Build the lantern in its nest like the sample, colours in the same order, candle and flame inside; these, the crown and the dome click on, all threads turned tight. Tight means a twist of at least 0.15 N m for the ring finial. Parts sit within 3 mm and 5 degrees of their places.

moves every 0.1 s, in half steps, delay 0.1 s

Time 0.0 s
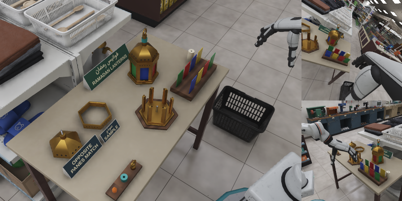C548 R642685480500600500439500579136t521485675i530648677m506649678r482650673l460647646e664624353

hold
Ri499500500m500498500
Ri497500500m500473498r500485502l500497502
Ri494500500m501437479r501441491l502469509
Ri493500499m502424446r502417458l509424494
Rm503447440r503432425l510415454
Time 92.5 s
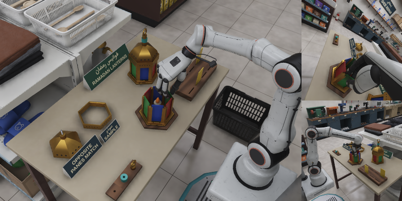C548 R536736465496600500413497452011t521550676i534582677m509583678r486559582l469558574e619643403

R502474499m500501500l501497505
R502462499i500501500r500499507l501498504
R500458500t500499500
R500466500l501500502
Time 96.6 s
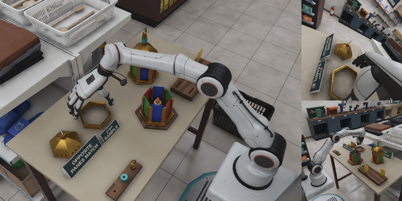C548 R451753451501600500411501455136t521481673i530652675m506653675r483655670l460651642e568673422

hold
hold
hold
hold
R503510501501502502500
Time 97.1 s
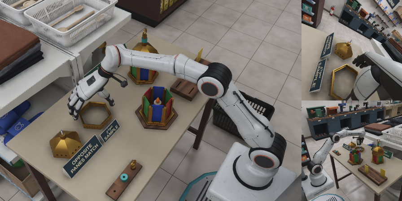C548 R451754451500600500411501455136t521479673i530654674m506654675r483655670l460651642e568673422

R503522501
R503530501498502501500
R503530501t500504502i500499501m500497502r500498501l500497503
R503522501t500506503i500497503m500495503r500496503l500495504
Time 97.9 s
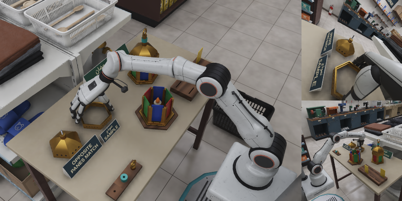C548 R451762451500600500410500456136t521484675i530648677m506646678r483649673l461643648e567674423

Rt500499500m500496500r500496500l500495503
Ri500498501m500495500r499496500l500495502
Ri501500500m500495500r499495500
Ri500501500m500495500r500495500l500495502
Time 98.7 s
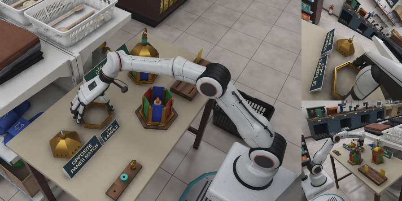C548 R451762451500600500410500456136t522484675i530644678m506641678r482641673l461636651e567674423

R511422500501514502500t499525505i500488503m500490501r500494501
R522402502501528502500
R545398503500534500500
R563408507500536500500t498525505r501495501
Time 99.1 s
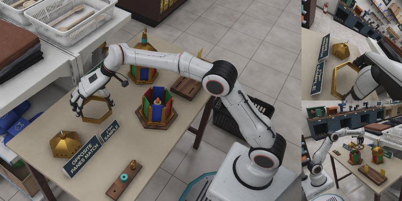C548 R453748452499600500406499466135t522486676i530644678m506641678r482641673l461638651e573667419

R579424509500536500500
R590436509500534500500
R599448509499534498500
R604456511501534497500
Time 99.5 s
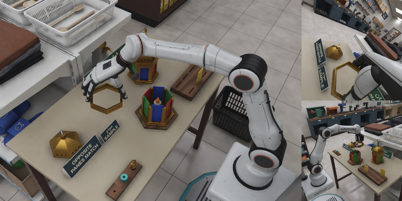C548 R468731453498600500400498492136t521486676i530644678m506641678r482641673l461638651e591652410

R609468512501536497500
R609476512499536498500
R611482513499534498500
R611488513500534496500
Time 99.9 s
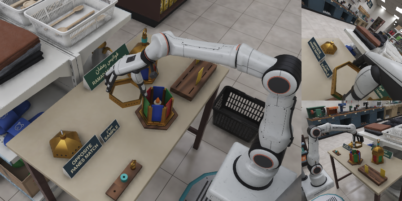C548 R491724456498600500402498520136t521486676i530644678m506641678r482641673l461638651e612644399

R610498511500534496500
R606506511500534496500
R588516509500528496500
R564524508500522496500
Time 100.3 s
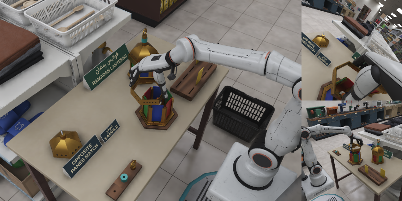C548 R514723458498600500411498545136t521485676i530644678m506641678r482641673l461638651e630642388

R533526506500512496500
R512520502
R503512501
hold
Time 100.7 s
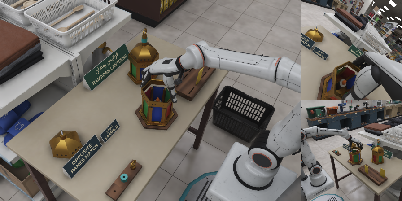C548 R523729459499600500416499555136t521485676i530644678m506641678r482641673l461638651e635643384

R500498500
hold
Rt498524505i500489503r500495501
hold
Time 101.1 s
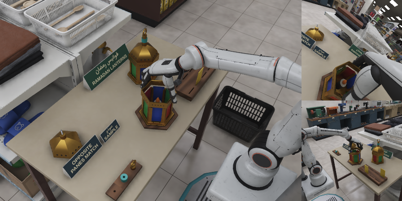C548 R523729459500600500416500554136t521485676i530644678m506641678r482641673l461638651e634643384

hold
hold
R500500500
R500506500499500498500
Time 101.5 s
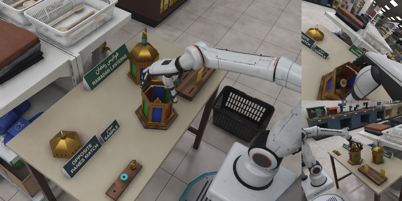C548 R523729459500600500416500554136t520484675i530644678m506640678r482640673l461638651e634643384

R501510502
R501508502499500498500
R500508500
R500508500
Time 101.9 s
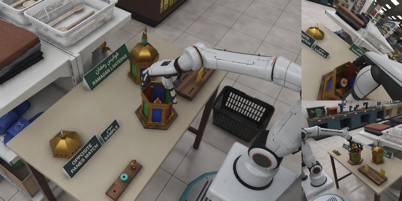C548 R523731459501600499416501554136t520484675i530644678m506640678r482640673l461638651e633642385

R502508499
R503506501t500526505m501492500r500497500
R502506499
R502504499
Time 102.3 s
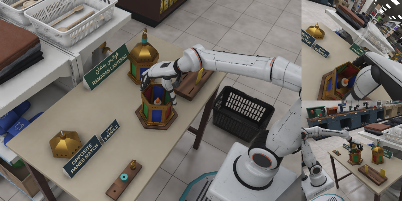C548 R523733459501600499416501554136t521485675i530644678m506640678r482641673l461638651e633642386

R502502499t500525505i499489503m500492500r500496501
hold
R500498500500500500500
hold
hold
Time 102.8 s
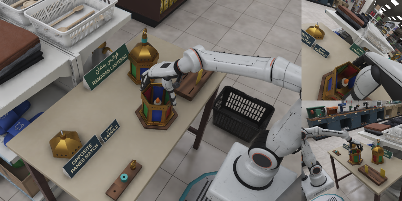C548 R523733459500600500416501554136t521485675i530644678m506640678r482640673l461638651e633642386

R503498501
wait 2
R502500499499500498500
R502504499t500529505i500486503m500491500
R502508499
R502514499t500530505
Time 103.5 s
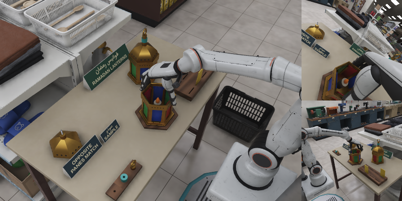C548 R523733459500600499416501554136t521485675i530645678m506640678r482640673l461638651e633642386

R502518499t500531506
R504522498
R504528498
R504532498t501534506i499485503r500498500
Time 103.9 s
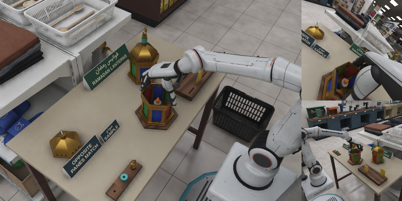C548 R522734459499600500416500554136t521483675i530644678m506639678r482639673l461638651e633642386

R504536498
R506540498
R506544498
hold
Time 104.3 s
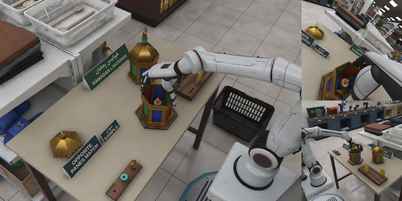C548 R522734459499600500416499554136t521483675i529644678m506638678r482639673l461638651e633642386

hold
R506516498t501524505i500490502m500496500l500501500
R506490498t500508502i500497501m500498500r500499500
R504488498t500498499i500501500m500499500r500500501
R504488498t500497499m500501500r500501500l500501500
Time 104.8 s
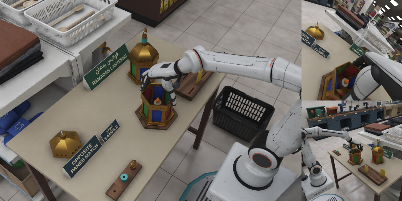C548 R523733459500600499416501554136t521484675i530644679m506640678r482640673l461638650e633643385

Rt500496498i500503499m500501500r500502500l500502499
Rt500496498i500503499m500502500r500502500l500502499
Rt500494496i500507497m500507500r500507500l500506497
R501498502t500497498i500508496m500514497r500512497l499509495
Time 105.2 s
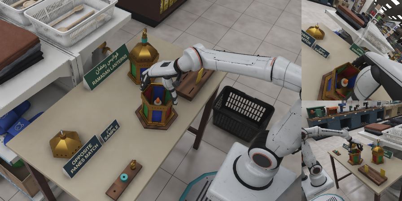C548 R523732459501600499416501554136t521480673i530645678m506642678r482642673l461638650e633642385

R501482502t500500499l500507496
R501464502t502502502i501508497m500506498r500506497l500506497
R502452499t501502501i501508496m500500499
R502454499t500501501m500499500l499506496
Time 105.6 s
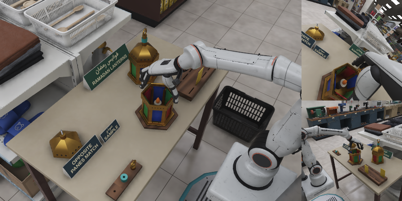C548 R523727459501600499416501554136t522478672i530649677m506655675r482654670l461647646e634642385

R500470500
Ri500506497
hold
hold
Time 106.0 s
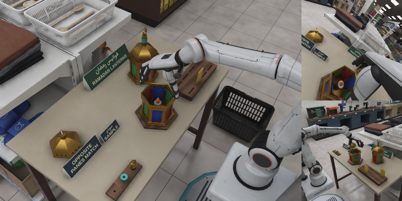C548 R523722459501600499416501554136t521479673i530649677m506654675r482655670l460651643e634643384

hold
Rt500501500i501506497r501499501
Rt500502501i502503499m501499501r500476502l501491505
Rt500503502i503501500m502497502r501429487l503459510
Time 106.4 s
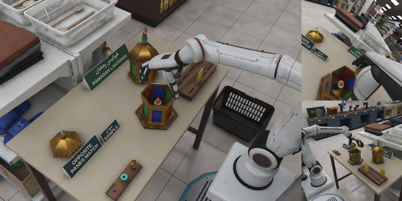C548 R523722459501600499416501554136t522479673i530649677m506654675r482654670l460651643e634643384

Rt500504502i503500500m503496502r503409444l509415486
Rm502496501r504437432l509418444
Rt500502501m501498501r502479445l505455436
Rr501498477l502493460
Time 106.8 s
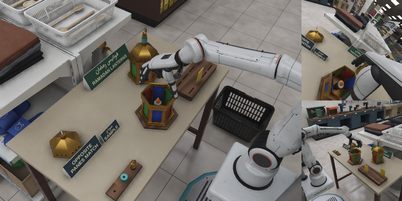C548 R523722459501600499416501554136t522484675i533649677m508650677r485557609l469555609e634643384

Rl500501488
Rr500500497l500501496
Rr500501498
hold
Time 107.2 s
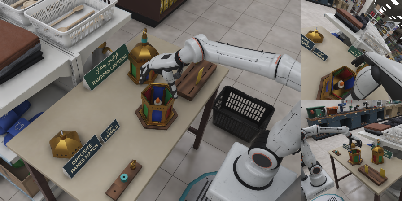C548 R523722459501600499416501554136t521484675i533649677m509649678r486557594l469556585e634643384

Rl501500500
R500498500t500506502i500495502m500498500
R486496493t500512502i500489502m500492500
R468494485500498500500t500515501i500486501m500488500
R443496472500496500500t500511500i500490500m500488500
R419500460500494500500t500509499i501492499m500488500
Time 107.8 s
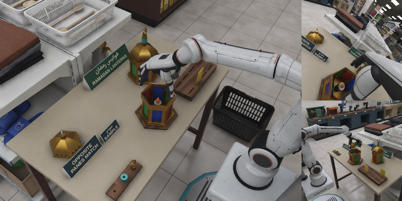C548 R519721458501600499416501554122t522496677i533637679m508641678r486557594l470556585e633642386

R405504453500494500500t500511500i501490500m501488500
R402506451499494503500t500512500i500490500m501488500
R402506451500494504500t500512500i500489500m500488500
R403506453499494503500t500510500i500490500m500488500
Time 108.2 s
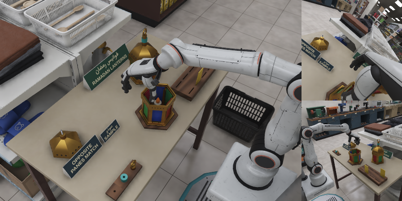C548 R497722447502600499413502550090t522512677i534623678m509624678r486557594l470556585e619642394

R403508453499494503500t500509500i500489500m500488500
R403510453502494504500t500509500i500488500m500488500
R402508451502494504500t500509500i500488500m500488500
R402508451499494503500t500509500i500487500m500488500
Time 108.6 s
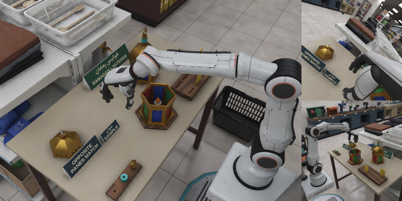C548 R476725436502600500411502546063t522524677i534608678m509608678r486557594l470556585e603646397

R402510451499492503500t500509500i500487500m500488500
R403510453500492504500t500510500i500493500m500495500
R403510453500494504500t500505500
R403512453500494504500t500505499i499495499m500496499r500500499l500500499
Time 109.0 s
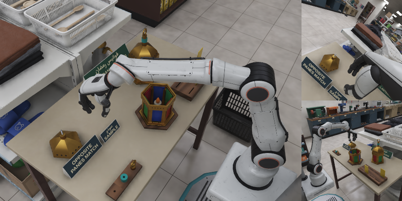C548 R457727427503600500409502542040t522534677i534595678m509596678r486557594l470556585e589651398

R403514453500494504500t499500500i500498500m500498500r500500499
R406512456500494504500t500502499i500498499m500499499
R417512461499494503500t501513497i499494498m500495498r500500498l501500498
R431514468t500502500i500501500m500499500r500500501l501500501
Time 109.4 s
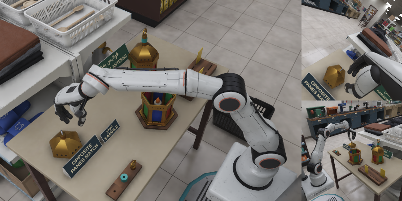C548 R434730415502600500407502537033t522539676i533591678m509594677r486557593l470556584e566666397

R455514480500498504500t500506499i500498500m500497500r500500499l500500499
R481512491t499495502i501504501m500502501r500500501l500500501
R496504500
Rm500502501r500500501
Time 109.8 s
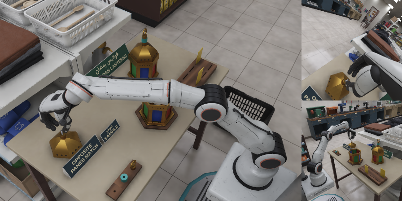C548 R425734411502600500407502536025t522544675i533590677m509591677r486557593l470556584e561672396

hold
hold
hold
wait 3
R505496502
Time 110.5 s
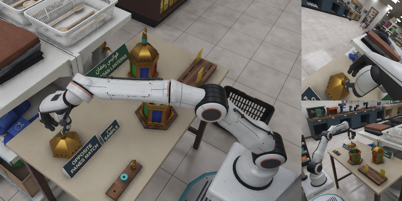C548 R425734411501600500407501536031t521540677i534593678m509593678r486557594l470556584e561672396

hold
hold
hold
R506516500
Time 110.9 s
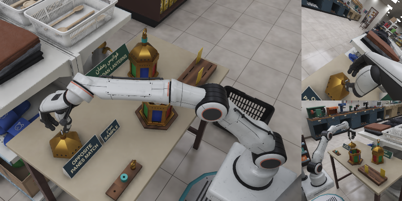C548 R425734412501600500407501536031t521540677i534593678m509593678r486557594l470556584e561672396

R507536501500498500500
R507550501
R505550502501500502500t500504500i500498500m500497500
R504538500t500506500i500496500m500495500
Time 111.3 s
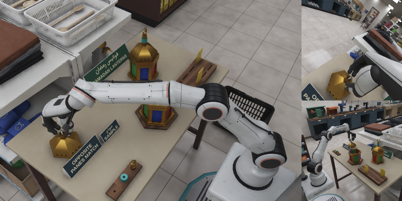C548 R426742412501600500406501535031t521540677i534593678m509593678r486557594l470556584e561671396

R504522498t500506500i500496500m500495500
Rt500505500i500496500m500495500
Rt500505500i500496500m500495500
R503496501t500505500i500495500m500494500
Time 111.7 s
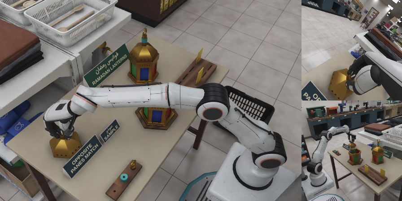C548 R426747412500600500406500535018t521548677i534587678m509586678r486557594l470556584e562671396

Rt500500499i500495500m500500499
Rt500507498i499498499m500496498r500500499l500500499
Rt501515495i498496498m499493497r500500496l501500496
hold
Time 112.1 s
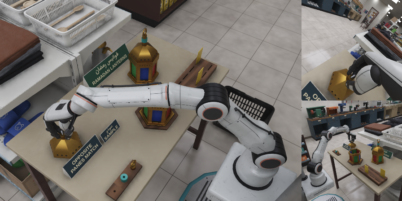C548 R426747412500600500406500535015t521549677i533585678m509585678r486557592l470556583e562671396

Rr500500496l501501496
R503494501i500495498r500500496l501501496
R503476501r500500496
R503454501i499494498r500501496l500501497
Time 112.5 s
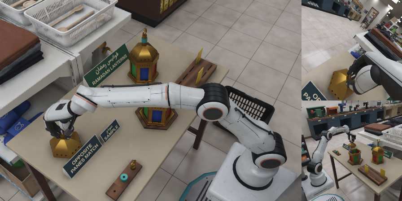C548 R426746412500600500406500535014t521550676i534586678m508585678r486557586l470557578e562671396

R508426503t501514496i499493498m500492497r500501496l500501497
R518414506t501516495i498492498m500492496r499501496l500501497
R540410518t502518495m500491496r499501497l500501497
R562420531t502518494r499502498
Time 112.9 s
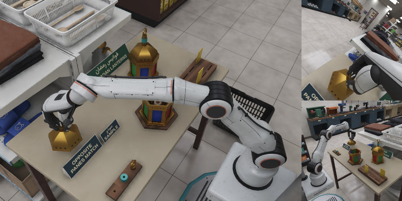C548 R428732413500600500406500535014t521550676i534585678m509585678r486558582l470558574e564669396

R581434538i499492497r500502498l500501498
R588446542t501518494i499491497
R594454544r500502499
R597458547499498498500
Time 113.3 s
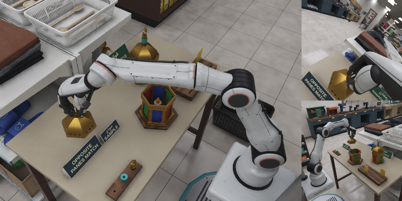C548 R445719421499600500406499535014t521550676i534585678m509585678r486559580l469559572e579657397

R599464546
R599468546
R600472548
R600474550
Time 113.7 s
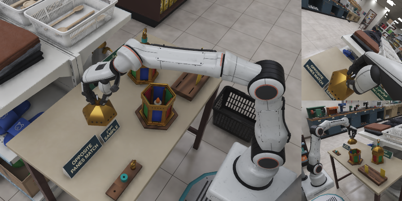C548 R465712431499600500406499534014t521550676i534585678m509585678r486561580l469559572e597647398

R600476550
R601478547
R601482547498500496500
R601484547
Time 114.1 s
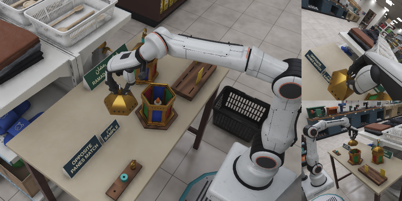C548 R489707442499600499406499534014t521550676i534585678m509585678r486561580l469559572e618643394

R603486551
R602490549
R602494549
R597498547
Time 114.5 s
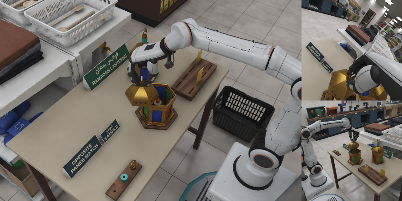C548 R508705451499600499406499534014t521550676i534585678m509585678r486561580l469559572e627642390

R579508539
R557516528
R532520515
R511518506
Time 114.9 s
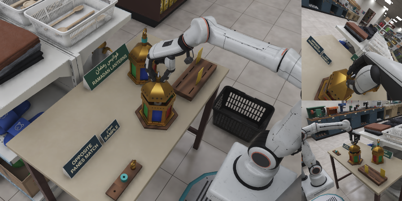C548 R523707459499600499406499534014t521550676i534585678m509585678r486561580l469559572e634642384

hold
R501502502501500497500
hold
hold
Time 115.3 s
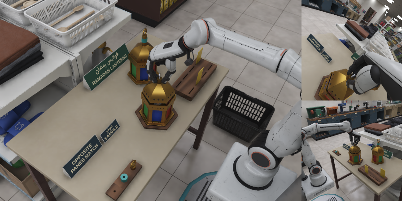C548 R524709459500600499406501534014t521550676i534585678m509585678r486561580l469559572e633642384

hold
hold
hold
R499498498
hold
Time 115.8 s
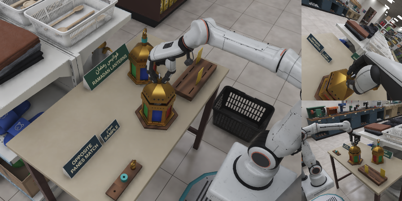C548 R523709459501600499406501534014t521550676i534585678m509585678r486561580l469559572e633642384

R502498499
hold
hold
hold
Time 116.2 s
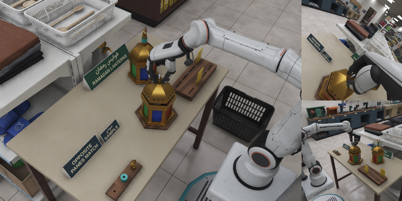C548 R523709459501600499406501534014t521550676i534585678m509585678r486561580l469559572e633642384

R504500500501500502500
R508504499502500506500
R507504497
R506504498502502504500
R502506499
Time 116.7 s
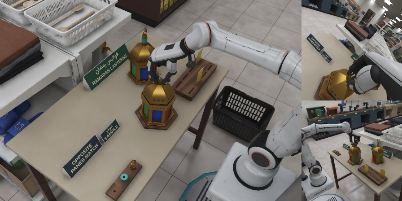C548 R524710459498600500406498534014t521550676i534585678m509585678r486561580l469559572e635643383

R502508499
R503508501
R503506501
R502504499
